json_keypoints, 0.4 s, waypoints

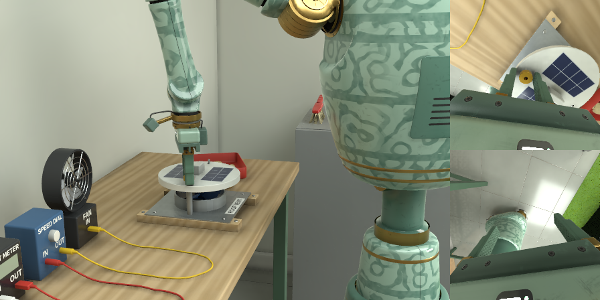R 372 -293 -8, 0 0 -100, 0 -100 0, 110. L 128 485 116, 0 -1 -100, 100 -9 0, 34. Base. Camera -1179 735 545, 93 -24 -27, -25 -97 -1
{"right": {"points": [372.1, -293.6, 111.5, 372.1, -228.4, -8.4, 372.1, -358.4, -8.5]}, "left": {"points": [127.8, 486.1, 236.3, 154.7, 482.5, 116.3, 100.8, 487.6, 116.3]}, "base": [0.0, 0.0, 0.000]}

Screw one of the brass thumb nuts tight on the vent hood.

{"right": {"points": [372.4, -293.6, 111.4, 372.4, -228.5, -8.6, 372.4, -358.5, -8.7]}, "left": {"points": [128.7, 486.4, 236.1, 146.4, 505.8, 115.9, 110.9, 465.0, 116.3]}, "base": [0.0, 0.2, 0.000]}
